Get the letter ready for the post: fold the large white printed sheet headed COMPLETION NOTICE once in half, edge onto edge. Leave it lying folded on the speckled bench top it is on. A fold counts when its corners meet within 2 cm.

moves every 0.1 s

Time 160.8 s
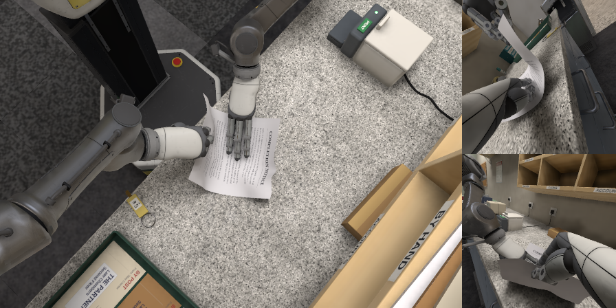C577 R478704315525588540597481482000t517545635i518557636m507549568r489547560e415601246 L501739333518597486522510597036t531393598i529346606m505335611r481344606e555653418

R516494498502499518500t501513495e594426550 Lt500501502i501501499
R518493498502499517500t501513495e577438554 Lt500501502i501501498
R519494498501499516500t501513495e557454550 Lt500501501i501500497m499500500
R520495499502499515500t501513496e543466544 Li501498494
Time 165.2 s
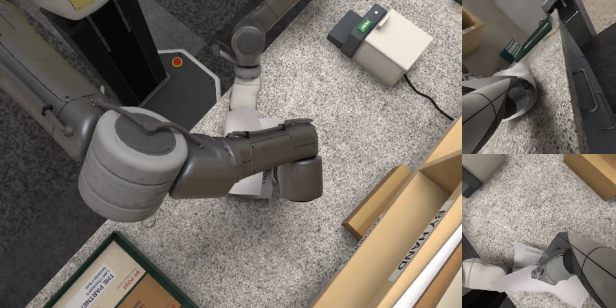C577 R509712309436554554559580489000t518545635i518557636m507549568r489547560e465601275 L501739333517598486522510597034t532390593i529345604m505334610r481344606e556653418

Rt502513495 L497494506501495498500
Rt502513496 L498493509501495499500i500502502
Rt501513496 L499493512501496499500
Rt501513496 L503493517t499502503i499499499
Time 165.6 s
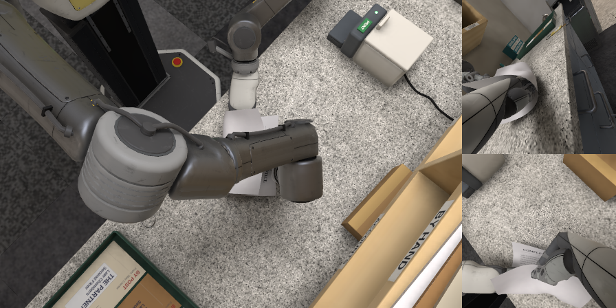C577 R510712309436554554559580489000t518545635i518557636m507549568r489547560e464601275 L501737336518598489515508599036t531393597i530347607m505334610r481344606e556653420

Rt501513495 L507492521t500501502i499498498e506490518
R501501500501500502500t501513495 L510492525t500501503e507487524
R503504500501500504500t501513495e502520501 L511492527e506486527
R504506500501500505500t501513496e503525501 L510493528t500501501e505487528
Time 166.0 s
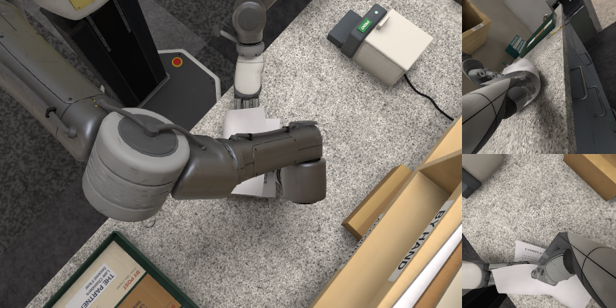C577 R511712309435552555557582490000t518545635i518557636m507549568r489547560e465604275 L505734346519598489515509599039t531395601i529345605m505334610r481344606e558649430

R504507500501500505500t501513496e504525503 L509493528e504487529
R503507499501500505500t501513496 L508492529e503486530
R503506499501500505500t501513495 L509491529500500500500e502484531
R504507500501500504500t501513495 L511493529499502503500e499482535
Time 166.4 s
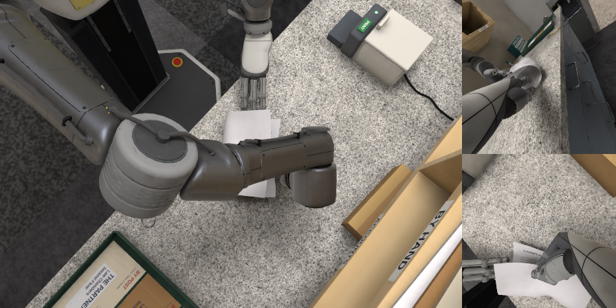C577 R512715308431547556551586491000t518545635i518557636m507549568r489547560e467612277 L508731357519598489515509599039t531395601i529345605m505334610r481344606e559643443

R504507500501500504500t501513495 L513494528498504506500e498477540
R503507499500499504500t501513496 L515495527498505507500e495478543
R503507499500499504500t501513496 L515496525499505507500e492482541
R504508499501500504500t501513496 L510498516499503505500e494489526
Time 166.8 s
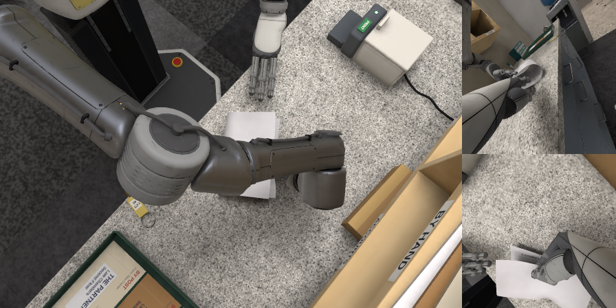C577 R515718308428541555545589492000t518545635i518557636m507549568r489547560e470619281 L515729370510598485520513597039t530395601i529345605m505334610r481344606e557635461

R503507499501500504500t501513495 L503499506e497497509
R500505499t501513495
Rt501512495 L498499499
R498499500t501513496
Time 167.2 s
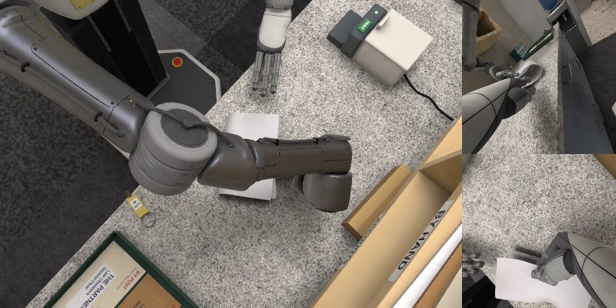C577 R516721307426538556541591493000t518545635i518557636m507549568r489547560e471625285 L516729371507598484521514597039t530395601i529345605m505334610r481344606e556634464

Rt501513496
Rt501513496
Rt501513495
Rt501512495
Rt501512495
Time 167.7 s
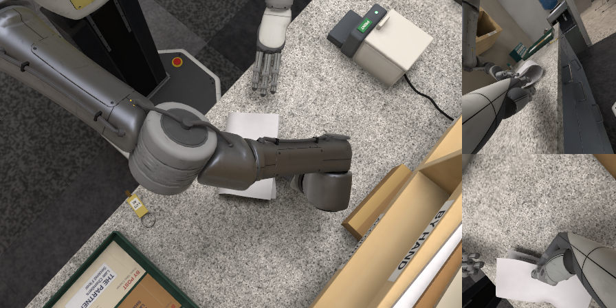C577 R516720308426538556542591493000t518545634i518557636m507549568r489547560e471625285 L516729371507598484521514597039t530395601i529345605m505334610r481344606e556634464

Rt501513496 L498499499
Rt501513496
Rt501513496 L498499499
Rt501513496
R498499499t501513496
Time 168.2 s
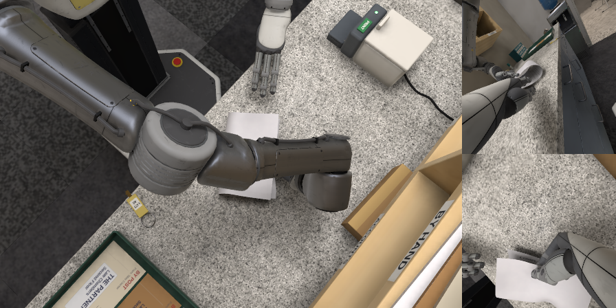C577 R516720308426538556542591493000t518545635i518557636m507549568r489547560e471625285 L515729371507598484521514597039t530395601i529345605m505334610r481344606e556634463

Rt501513495
R499501500t501512495
R501504501500500498500t501512495
R502507502499500496500t501513496
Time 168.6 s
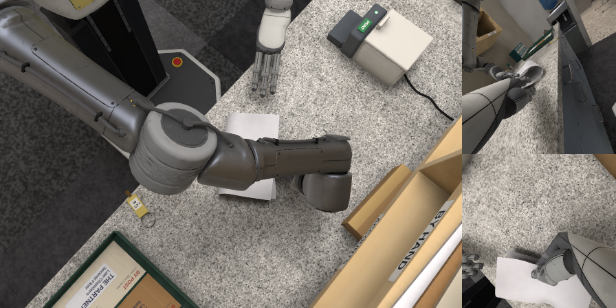C577 R517721308427539556542590493000t518545634i518557636m507549568r489547560e471625285 L515729371507598484521514597039t530395601i529345605m505334610r481344606e556634463

R502509501499500496500t501513496
R501509501499500496500t501513496
R500508501499501496500t501513495
R499507500499500496500t501513495
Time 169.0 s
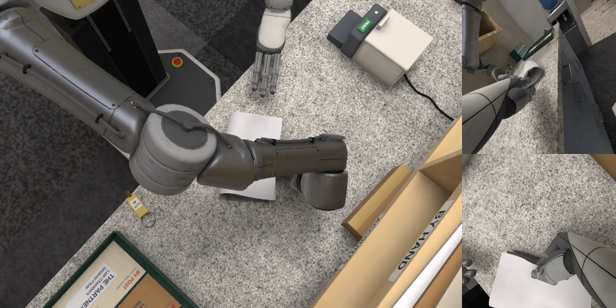C577 R518726308429544555547588491000t518545635i518557636m507549568r489547560e471627285 L516729371507598484521514597039t530395601i529345605m505334610r481344606e556634463

R499508500500500496500t501513495
R499507500500500496500t501513496
R498505500t501513496
R498503500499500498500t501513496
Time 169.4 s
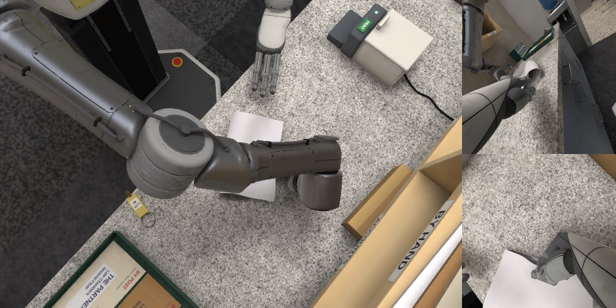C577 R518729308431547555551585491000t518545635i518557636m507549568r489547560e470628284 L516729371507598484521514597039t530395601i529345605m505334610r481344606e556634463

R498501501t501513495
R498500501t501512496i502486495
Rt501512496
Rt501513495i502485494
Rt502513495
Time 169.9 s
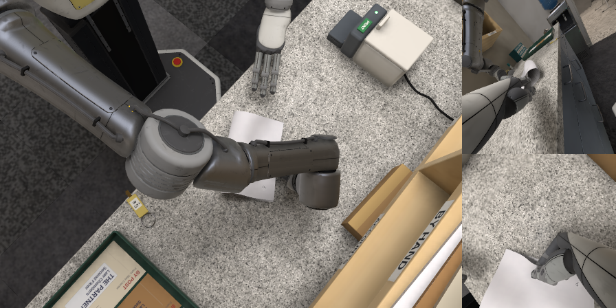C577 R518730308432548555552585490000t518545635i518557636m507548567r489547560e470628283 L515729371507598484521514597039t530395601i529345605m505334610r481344606e556634463

Rt501513496
Rt501513496
Rt501512496i503485495
Rt501512496
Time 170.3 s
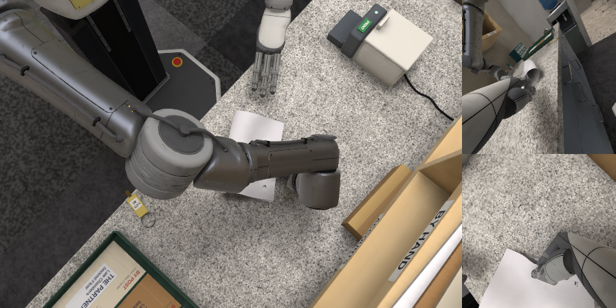C577 R518730308432549555552585490000t518545635i518557636m507548567r489547560e470628283 L515729371507598484521514597039t530395601i529345605m505334610r481344606e556634463

Rt501512496
Rt502513495
Rt501513495
Rt501513495
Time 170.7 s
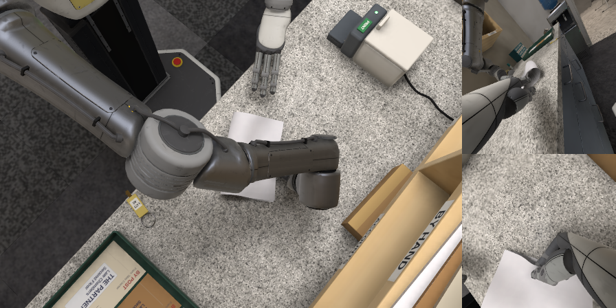C577 R518730308432549555552585490000t517544635i519556636m507548567r489547560e470628283 L515729371507598484521514597039t530395601i529345605m505334610r481344606e556634463

Rt501514496
Rt501514496
Rt501514496 L496494496501499499500
Rt501513495 L491485491501497497500
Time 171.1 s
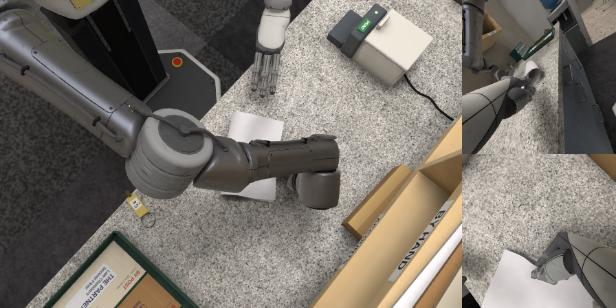C577 R518730308432549555552585490000t517544635i519556636m507548567r489547560e470628283 L515727370508598485520513597039t530395601i529345605m505334610r481344606e557633462

Rt501513495 L487482485501496495500
Rt501513495 L485484482502495494500
Rt501514495 L485488478502496494500e509506461
Rt501514495 L486492472501497494500e507510455
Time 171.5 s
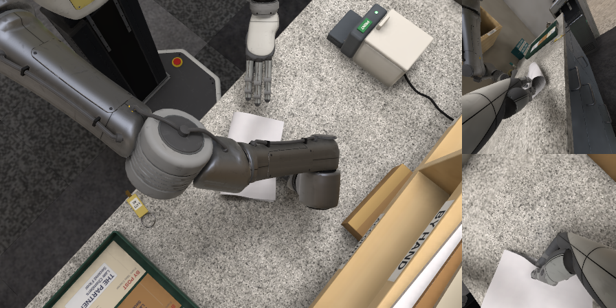C577 R518730308432548555552585490000t517544635i519556636m507548567r489547560e470628283 L510721362517598488515510598039t530395601i529345605m505334610r481344606e560634450

Rt501514495 L487495466500497494500e505513451
Rt501514495 L488496462500497494500
Rt501514495 L489497461500498495500
Rt501514495 L490498461
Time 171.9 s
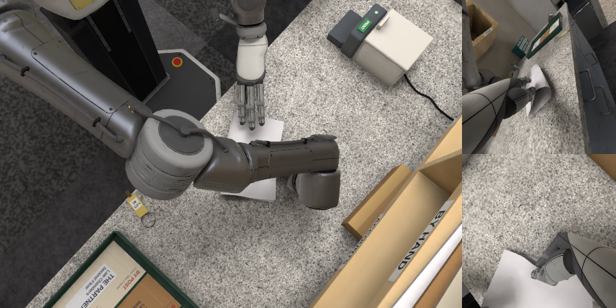C577 R518730308432548555552585490000t517544635i519556636m507548567r489547560e470628283 L506720346524596489511508599039t530395601i529345605m505334610r481344606e561640429

Rt501514495 L491500464e496504461
Rt501514495 L492501467e496502465
Rt501514495 L492504474e494505472
Rt501514495 L492507481
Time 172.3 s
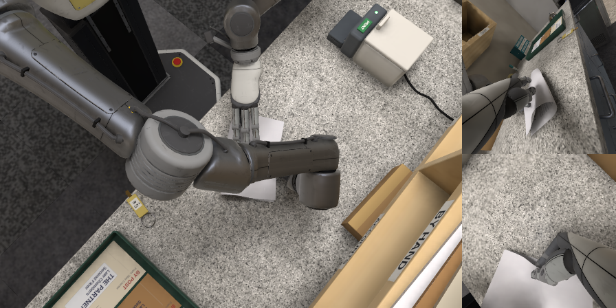C577 R518730308432548555552585490000t517544635i519556636m507548567r489547560e470628283 L503722333524596489511508599039t530395601i529345605m505334610r481344606e559642414

Rt501514495 L493509488
Rt501514495 L494511493
Rt501514495 L495512497
Rt501514495 L494511500
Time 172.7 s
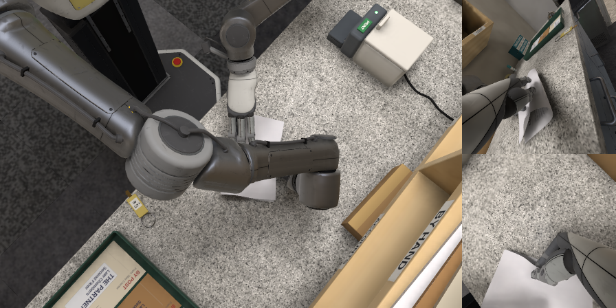C577 R518730308432548555552585490000t517544635i519556636m507548567r489547560e470628283 L501727331524596489512508599039t530395601i529345605m505334610r481344606e557647411

Rt501514495 L493510502
Rt501514495 L494509502
Rt501514495 L494509501
Rt501514495 L494509501e497505496
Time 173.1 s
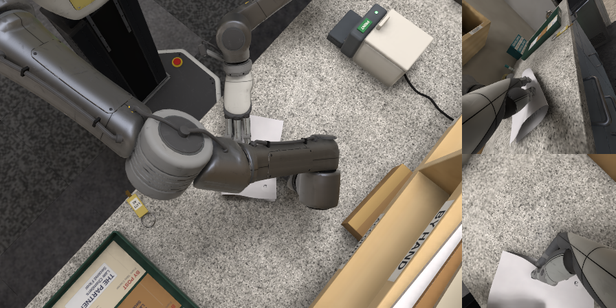C577 R518730308432548555552585490000t517544635i519556636m507548567r489547560e470628283 L499731331524596489512509599039t531395601i529345605m505334610r481344606e555651411

Rt501514495 L495506501e498503496
Rt501514495
Rt501514495 L499500500
Rt501514495
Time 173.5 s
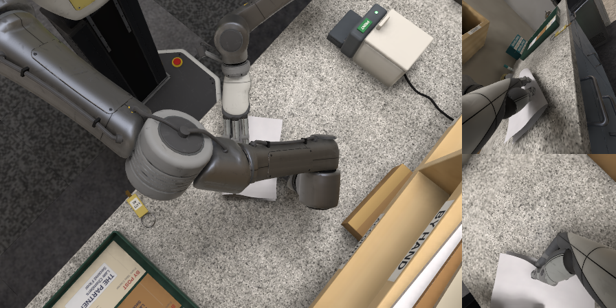C577 R518730308432549555552585490000t517544635i519556636m507548567r489547560e470628283 L498732331524596489512509599039t531395601i529345605m505334610r481344606e555652410

Rt501514495
Rt501514495
Rt501514495
Rt501514495
Rt501514495
Rt501514495
Rt501514495
Rt501514495
Rt501514495 L499501501
Rt501514495 L497504501
Rt501514495 L496508501
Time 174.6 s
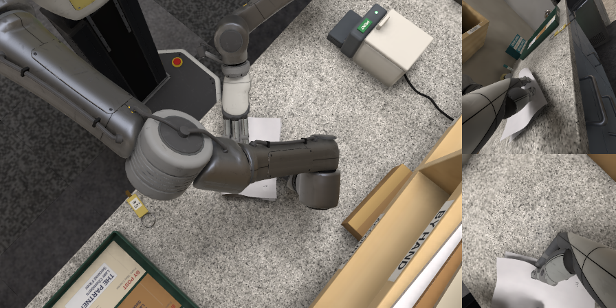C577 R518730308432548555552585490000t517544635i519556636m507548567r489547560e470628283 L498734331524596489512509599039t531395601i529345605m505334610r481344606e554653410

Rt501514495 L495509501
Rt501514495 L495509501
Rt501514495 L496508500
Rt501514495 L497508500
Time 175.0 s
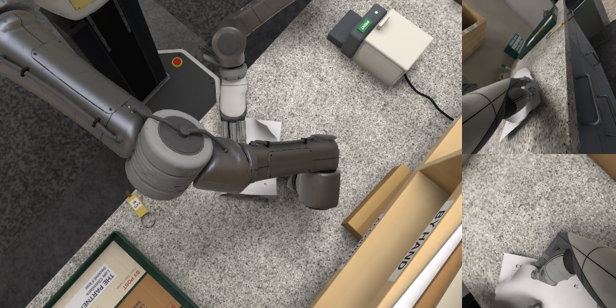C577 R518730308432548555552585490000t517544635i519556636m507548567r489547560e470628283 L497738332524596489512509599039t531395601i528345605m505334610r481344606e553656411

Rt501514495 L497507501
Rt501514495 L498506501
Rt501514496
Rt501514496 L499503500
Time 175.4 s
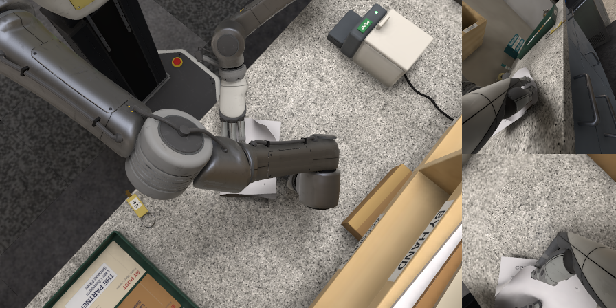C577 R518729308432548555552585490000t517544635i519556636m507548567r489547560e470628283 L496739332524596488511510599038t531393598i528345604m504333609r481344606e552658412

Rt501514495 Lt499502503m501502502
Rt501514495 Lt499503504
Rt501514495 Lt499504505
Rt501514495 Lm501502502
Rt501514495
Rt501514495 L499500501t499505506m501502502
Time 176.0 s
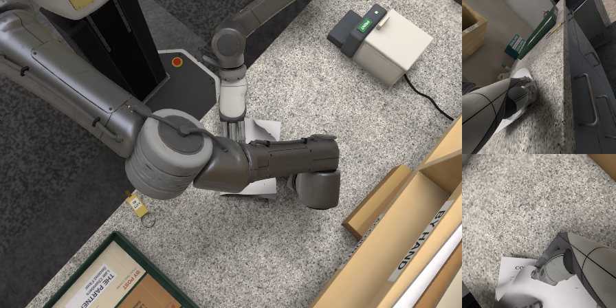C577 R518730308432548555552585490000t517544635i519556636m507548567r489547560e470628283 L496739332524596487511510599037t531393598i528345605m505334609r481344606e552659412

Rt502514495 L499497501
Rt502514495 L500494500t499505506m501502502e503491492
Rt501514495 L500492500t499505506m501501502
Rt501514495 L500490500
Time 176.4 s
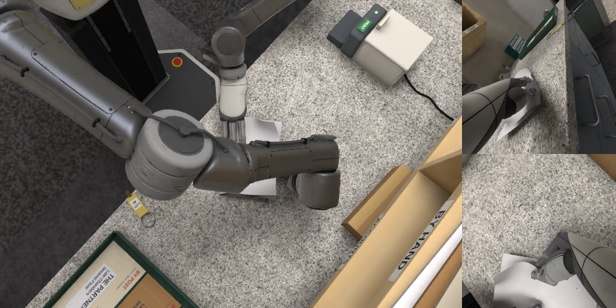C577 R518730308432548555552585490000t517544635i519556636m507548567r489547560e470628283 L496737332524596488512509599042t530398604i528345605m506335611r481344606e553656410

Rt501514495 L500489501t500500499m499499499
Rt502514495 L500488500t501497497
Rt502514495 L500487499
Rt502514495 L500491500
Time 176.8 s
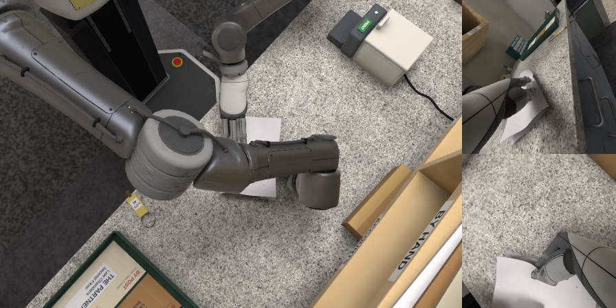C577 R518730308432548555552585490000t517544635i519556636m507548567r489547560e470628283 L497732332524596489512509599040t530396602i528345605m505335610r481344606e554654410

Rt502514495 L500496500t500499499
Rt502514495
Rt502514496
Rt502514496
Rt502514495
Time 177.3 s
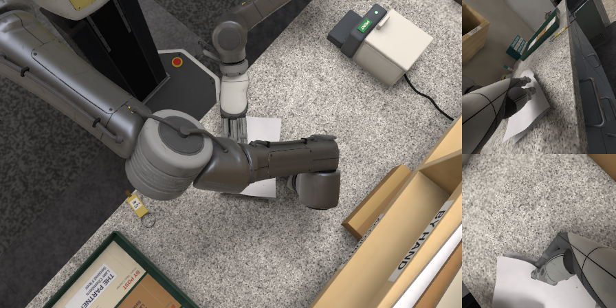C577 R518730308432548555552585490000t517544635i519556636m507548567r489547560e470628283 L497732332524596489512509599039t530395601i528345605m505335610r481344606e554653410

Rt501514495
Rt501514495 L499499498
Rt501514495 L500495490
Rt501514495 L501491481
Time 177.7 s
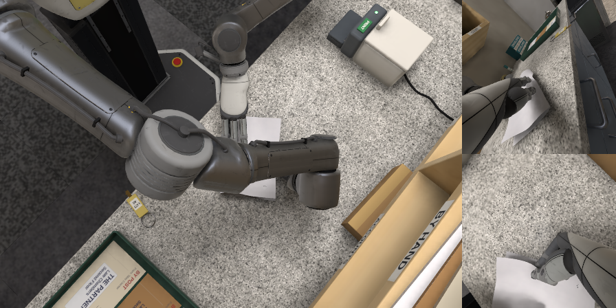C577 R518730308432548555552585490000t517544635i519556636m507548567r489547560e470628283 L497731330524596489512509599039t530395601i528345605m505335610r481344606e554652409

Rt501514495 L501491477e499489480
Rt501514495 L501494477
Rt502514495 L501496478
Rt502514495 L500498478
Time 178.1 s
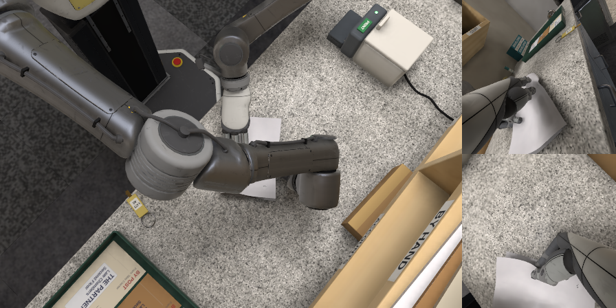C577 R518730308432548555552585490000t517544635i519556636m507548567r489547560e470628283 L498729320524596489512508599039t530395601i528345605m505335610r481344606e554649401

Rt502514495 L499499479
Rt502514495 L498501481
Rt502514495 L497502488
Rt502514495 L496504494
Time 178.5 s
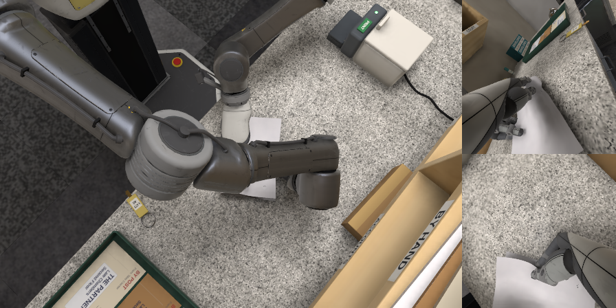C577 R518730308432548555552585490000t517544635i519556636m507548567r489547560e470628283 L498729313524596489512508599039t530395601i528345605m505335610r481344606e552649396

Rt502514495 L496508498e496505495
Rt502514495 L495510500
Rt502514495 L495510500
Rt502514496 L496510501
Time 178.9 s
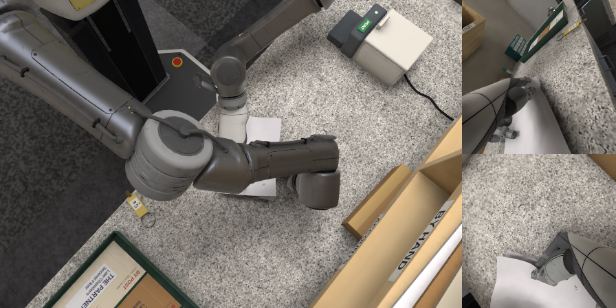C577 R518730308432548555552585490000t517544635i519556636m507548567r489547560e470628283 L496733312524596489512509599039t530395601i528345605m505335610r481344606e550652395

Rt502514496 L496509501
Rt502514495 L496508501
Rt501514495 L496507501
Rt501514495 L496506501
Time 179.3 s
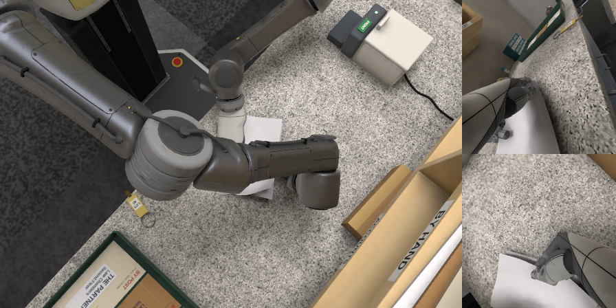C577 R518730308432548555552585490000t517544635i519556636m507548567r489547560e470628283 L495737312524596489512509599039t530395601i528345605m505335610r481344606e548656395

Rt502514495
Rt501514495 L499501500
Rt501514495
Rt501514495
Rt501514495
Rt502514495
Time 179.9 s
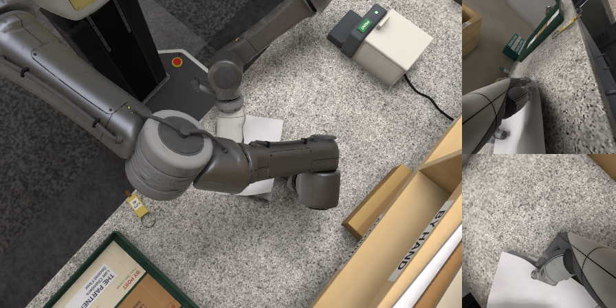C577 R518730308432548555552585490000t517544635i519556636m507548567r489547560e470628283 L495738312524596489512509599039t530395601i528345605m504334610r481344606e548657395

Rt502514495 L499496501
Rt502514495 L499491502
Rt502514495 L499488503e504490498
Rt502514495 L500488505
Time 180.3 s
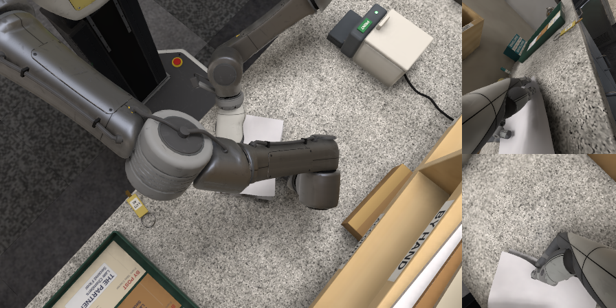C577 R518730308432548555552585490000t517544635i519556636m507548567r489547560e470628283 L495734313524596489512509599039t530395601i528345605m504334610r481344606e549655395

Rt502514495 L500488511
Rt502514495 L501488518
Rt502514495 L502489523
Rt502514496 L502492526e509494517
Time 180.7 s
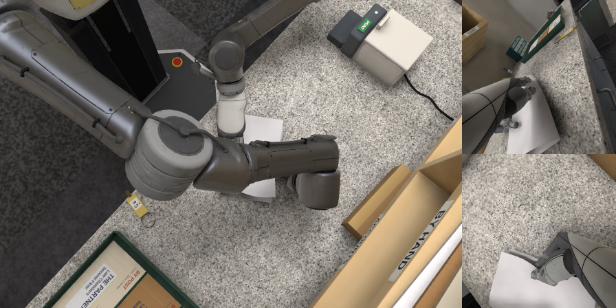C577 R518730308432548555552585490000t517544635i519556636m507548567r489547560e470628283 L496730321524596488512509599039t530395601i528345605m504334610r481344606e552652400

Rt502514496 L502495528e508495518
Rt502514495 L503497529
Rt501514495 L504498532
Rt501514495 L504499533
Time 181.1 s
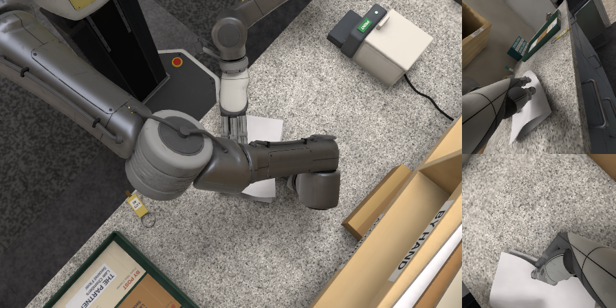C577 R518730308432548555552585490000t517544635i519556636m507548567r489547560e470628283 L497729334524596488512509599039t530395601i528345605m504334610r481344606e555651410

Rt502514495 L502499524
Rt501514495 Le502496505
Rt501514495 L499500501
Rt502514495
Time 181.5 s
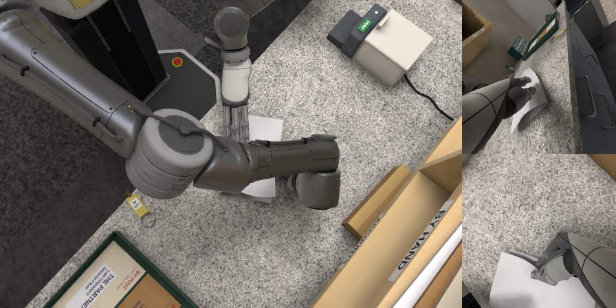C577 R518730308432548555552585490000t517544635i519556636m507548567r489547560e470628284 L498729338524596488512509599039t530395601i528345605m504334610r481344606e556650415

Rt502514495
Rt502514495
R498499500t502513495i501487495m500500501r500499500
R498498500t500506497i499495497m500500504r500498504
R498496500t499496499i498505499m500499510r500499507
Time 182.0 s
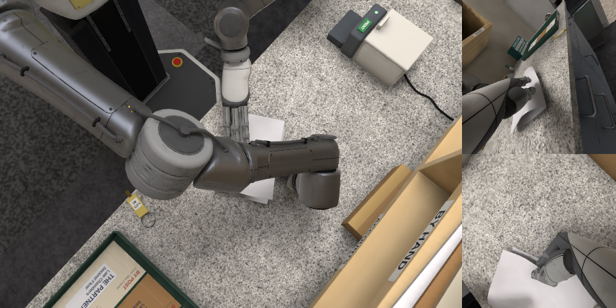C577 R518729308432548555552585490000t517543634i518557636m507547569r489545563e470628283 L498729338524596489512509599039t530395601i528345605m504334610r481344606e556650415

R498495500t498492500i498509500m500500508r500498509
R499496500t499491500i499509500m500500507r500498507
R499496500t499494500i499506500m500500505
R500496500t500498500i500502500m499500505
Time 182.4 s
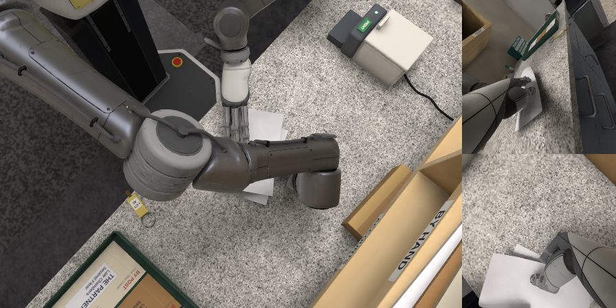C577 R518728308432548555552585490005t516535634i517566635m507546578r489543571e470626283 L498729338524596489512509599039t530395601i528345605m504334610r481344606e556650415

R503497499m499501506
R506498499500500499500t500501500m500501502
R508498499
R509498499500500499500
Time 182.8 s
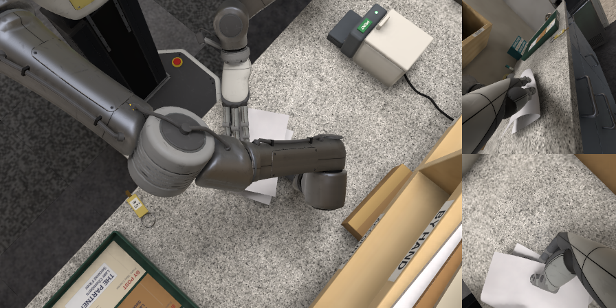C577 R522727307432549555553584490005t516535634i517566635m507547581r489543571e471627284 L498729338524596489512509599039t530395601i528345605m504334610r481344606e556650415

R511498498500500498500
R511498498500500497500e503513508
R512497497
R512495494499500497500t499497500i499503500
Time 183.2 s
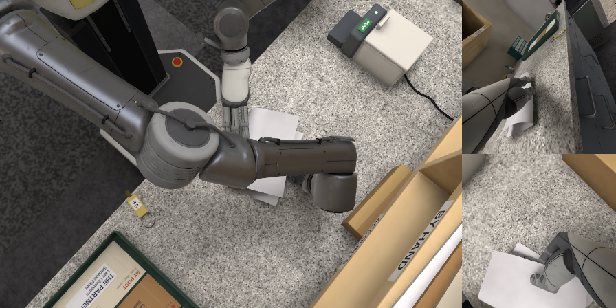C577 R528727306434551555555583490005t516535634i517566635m507547581r489543571e472631288 L498729338524596489512509599039t530395601i528345605m504334610r481344606e556651415

R510491492499500495500t499493500i499507500
R509487490499500493500t499493500i500507500
R508481488498500493500i500505500
R507478487498500493500
